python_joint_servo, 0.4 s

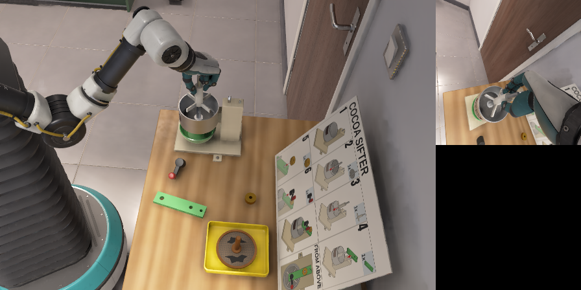R joints 33 1 103 10 -100 -10, 553 -210 203, -1 0 -100, 97 25 -1, 15, tips 15 33 124, 24 63 125, 7 63 125, -10 43 56, -22 42 51. Torso joints 404. Base. Camera 244 -880 924, 30 53 -79, 90 -44 4
arm.servo_j([0.573, 0.018, 1.799, 0.169, -1.738, -0.179])
arm.gripper.move(0.015)
arm.move_thumb(0.015, 0.033, 0.124)
arm.move_index(0.024, 0.063, 0.125)
arm.move_middle(0.007, 0.063, 0.125)
arm.move_ring(-0.010, 0.043, 0.056)
arm.move_little(-0.022, 0.042, 0.051)
torso.move(0.404)
base.move(0.000, 0.000, 0.000)

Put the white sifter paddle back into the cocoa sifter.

arm.servo_j([0.552, 0.020, 1.794, 0.169, -1.711, -0.183])
arm.gripper.move(0.000)
arm.move_thumb(0.015, 0.043, 0.122)
arm.move_index(0.023, 0.058, 0.124)
arm.move_middle(0.006, 0.058, 0.123)
arm.move_ring(-0.011, 0.043, 0.056)
